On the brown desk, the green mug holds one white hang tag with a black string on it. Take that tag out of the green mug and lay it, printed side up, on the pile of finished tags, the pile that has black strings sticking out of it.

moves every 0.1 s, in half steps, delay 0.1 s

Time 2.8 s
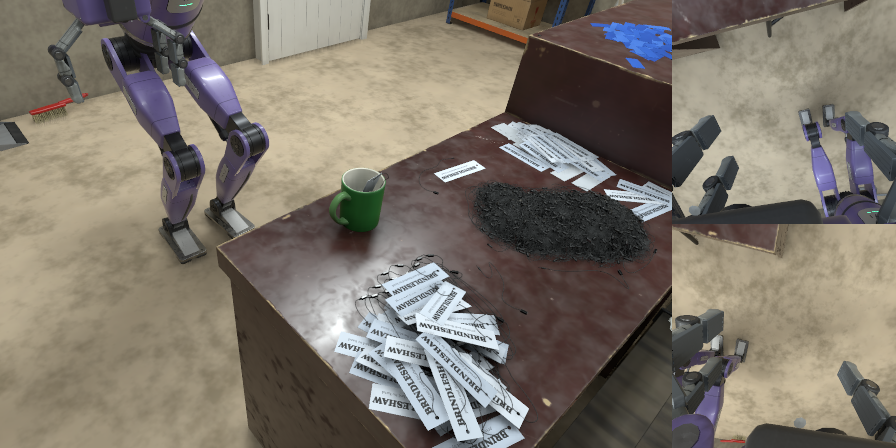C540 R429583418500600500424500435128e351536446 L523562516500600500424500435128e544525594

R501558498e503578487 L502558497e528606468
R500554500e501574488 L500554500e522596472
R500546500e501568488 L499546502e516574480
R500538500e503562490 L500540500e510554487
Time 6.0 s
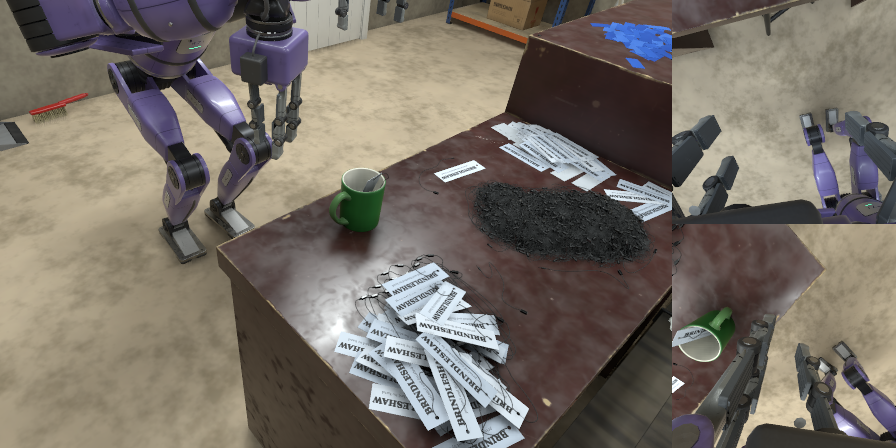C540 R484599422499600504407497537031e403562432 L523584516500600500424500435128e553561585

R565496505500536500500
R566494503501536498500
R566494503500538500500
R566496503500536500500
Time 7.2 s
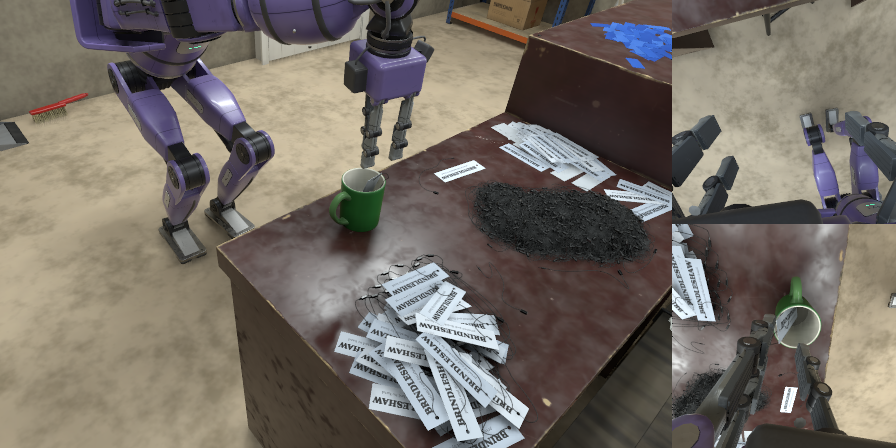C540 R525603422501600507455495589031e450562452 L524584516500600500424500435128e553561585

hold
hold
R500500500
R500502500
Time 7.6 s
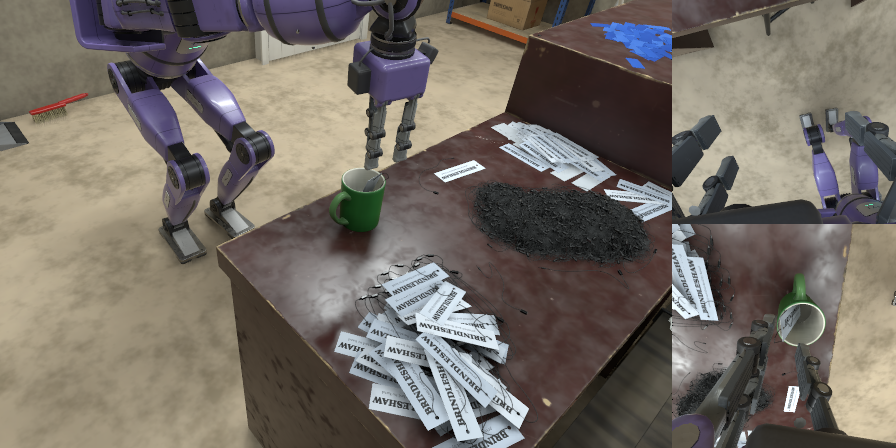C540 R526603422502600506455495589031e451562454 L524584516500600500424500435128e553561585

R501508498
R503516500500500503500
R506526499
R506536499500498503500
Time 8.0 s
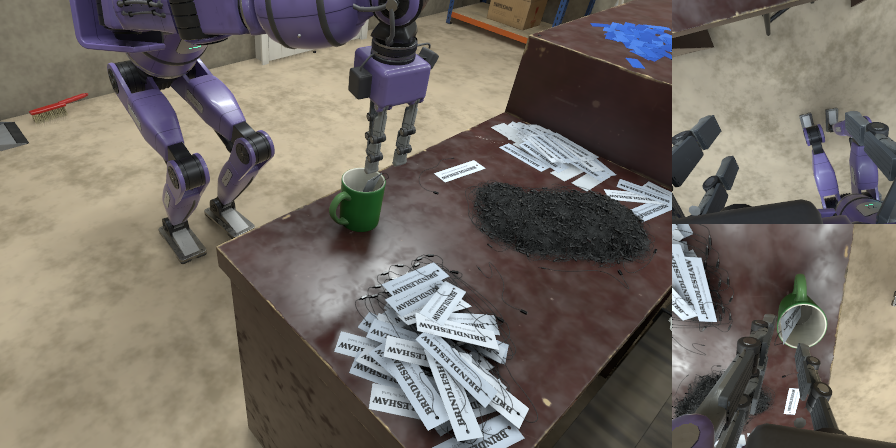C540 R526605422501600506455495589031e452563454 L523584516500600500424500435128e553561585

R503538500500498503500
R502534501
R502528501
R500524500
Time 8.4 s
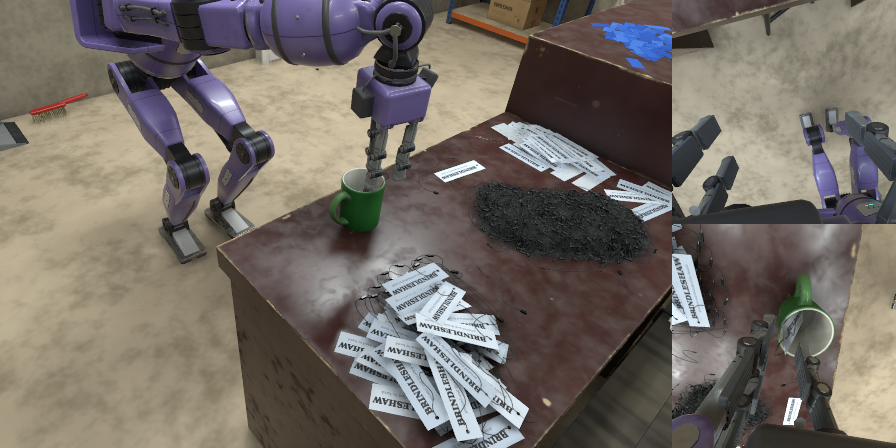C540 R527613422499600506455494589031e453567454 L524584516500600500424500435128e553561585

R499520502
R499512502e497498495
R496504505
R493498509 L499500502
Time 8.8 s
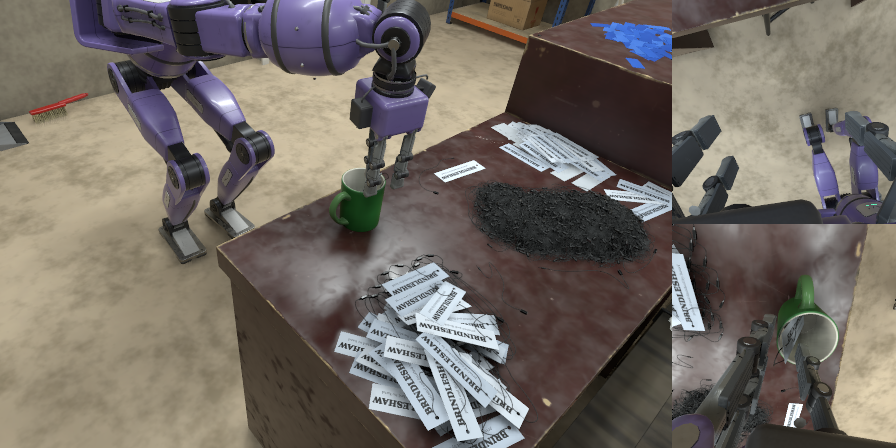C540 R527617422499600506455494589031e452569452 L524584516500600500424500435128e553561585

R485498513
R481496518
R480494520
R481494521
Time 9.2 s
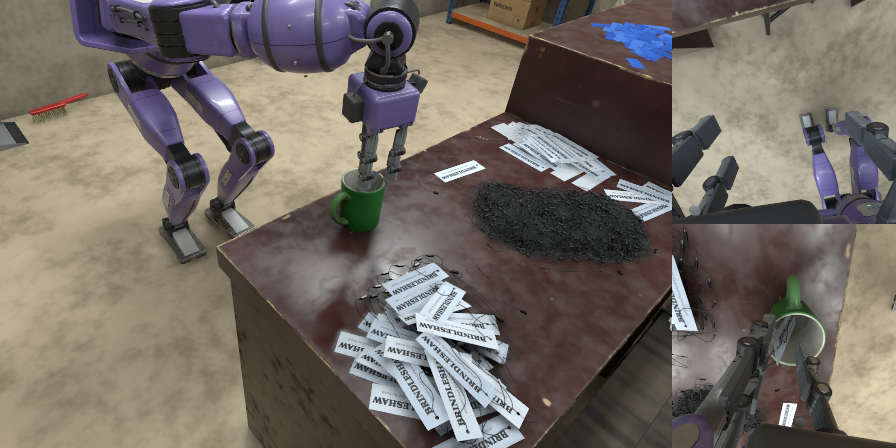C540 R524616425499600506455494589031e446568448 L523584516500600500424500435128e553561585

R485496516
R490496510502500501500
R493498505
hold
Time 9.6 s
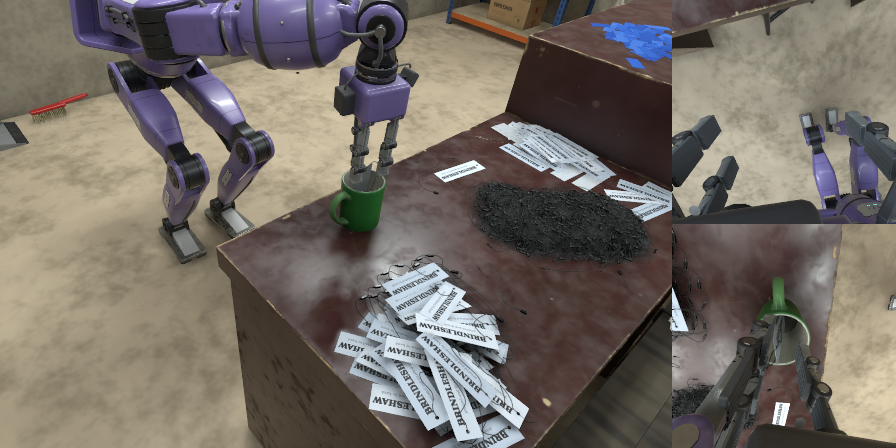C540 R521615428499600506455494589031e441568444 L523584516500600500424500435128e553561585

hold
R500500500500500500478
hold
hold
hold
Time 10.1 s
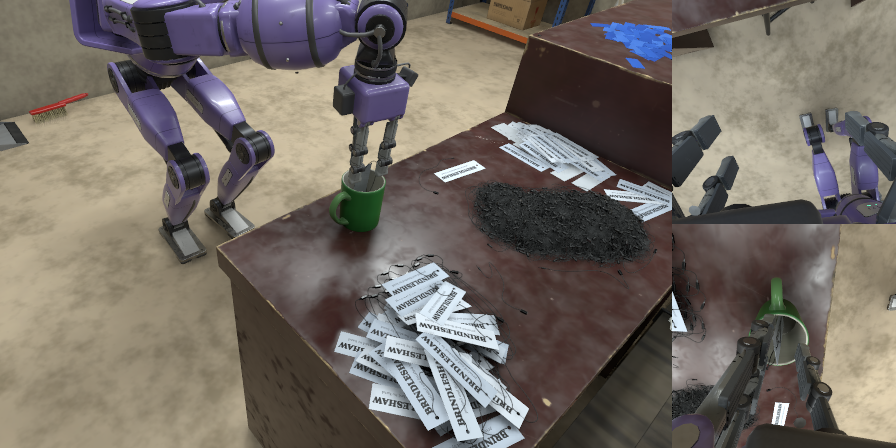C540 R520615428499600506455494589031e440568444 L523584516500600500424500435128e553561585

hold
hold
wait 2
R502492501
R500484503498500499500
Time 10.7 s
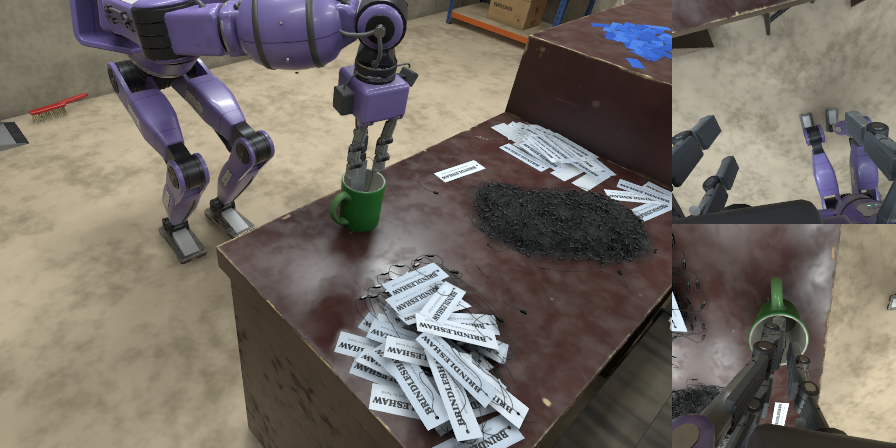C540 R520615428499600506455494589010e440568444 L523584516500600500424500435128e553561585

R496466505495500496500
R492450507491500493500e476468491
R490432510487500490500e466458491
R487422513487500487500e459458491
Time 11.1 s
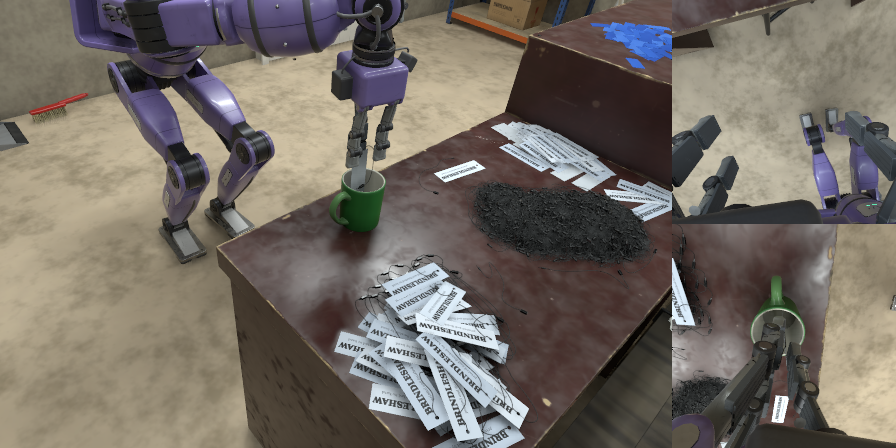C540 R520606430503600501455500589010e436561443 L523584516500600500424500435128e553561585

R486418514486500486500
R488424516484500488500
R491444511489500491500
R495466506494500495500
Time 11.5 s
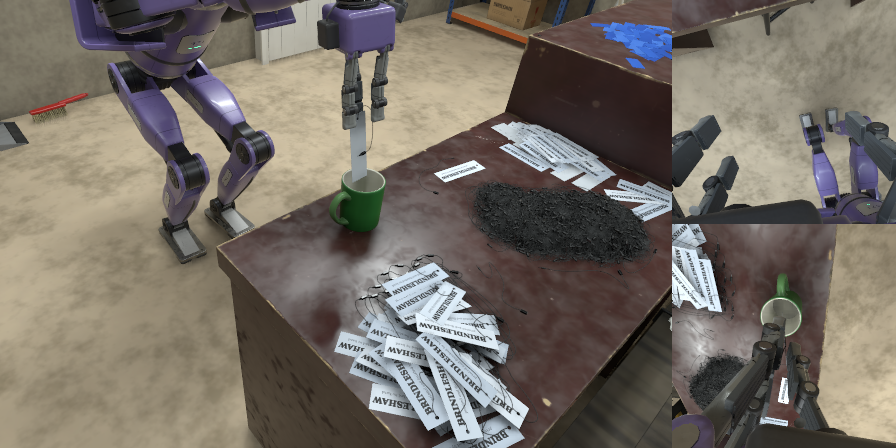C540 R517591432512599491455514588010e429555442 L523584516500600500424500435128e553561585

R497484500
hold
hold
hold
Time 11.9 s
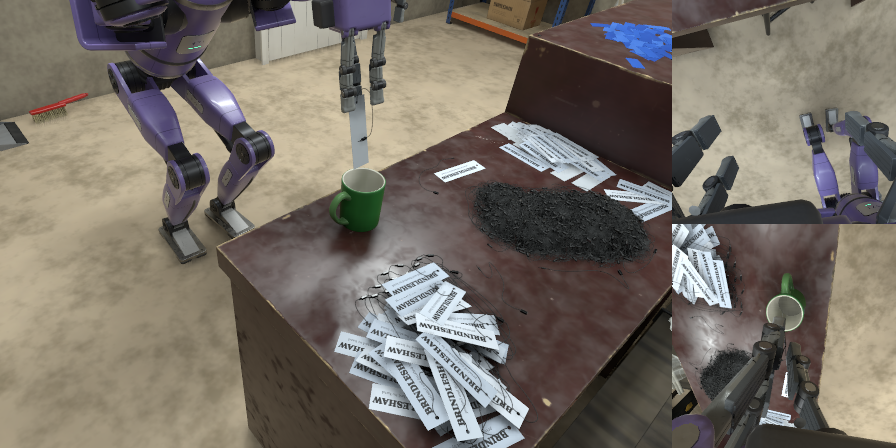C540 R516586433514598488456517588010e428553442 L523584516500600500424500435128e553561585

R501502498499498502500
R502504494495494503500
R503506487491486508500
R503506480489482511500
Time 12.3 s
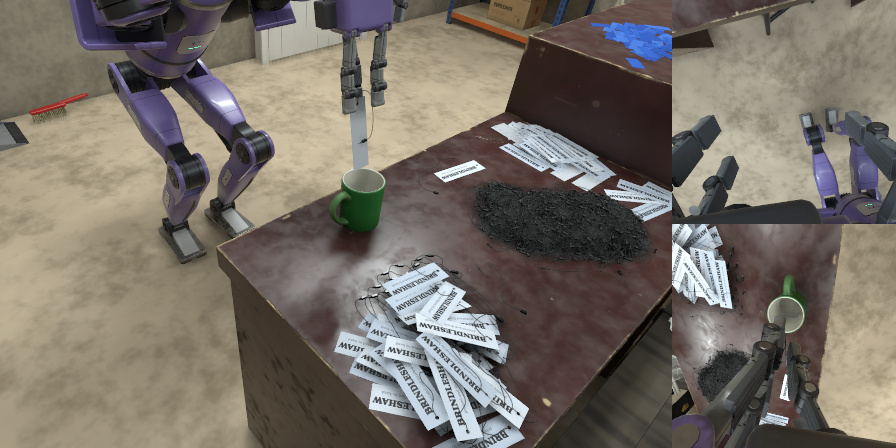C540 R517587432513598486452518586010e429553442 L523584516500600500424500435128e553561585

R504508475483478515500
R504510472482474516500
R505510471481472518500
R505510471481472518500
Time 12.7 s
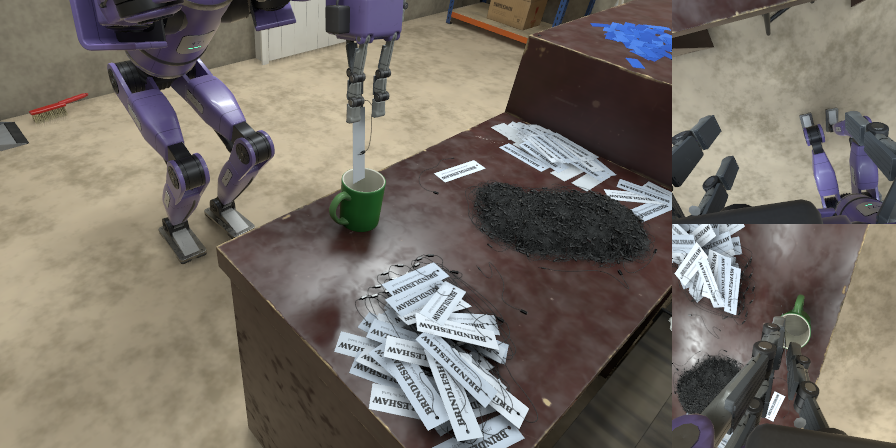C540 R517589427505597476435521573010e433552445 L523584516500600500424500435128e553561585

R505510471481472518500e516492512
R505510471481472518500
R505508471479472517500
R505510471479472517500
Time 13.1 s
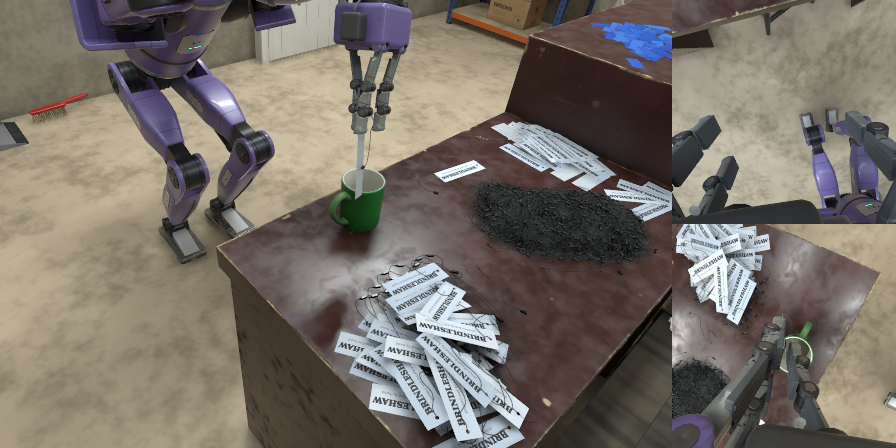C540 R519591420498593462419520554010e437551447 L523584516500600500424500435128e553561585

R505510471481472518500
R505510471482474516500
R506510469482474516500
R505510471481472518500
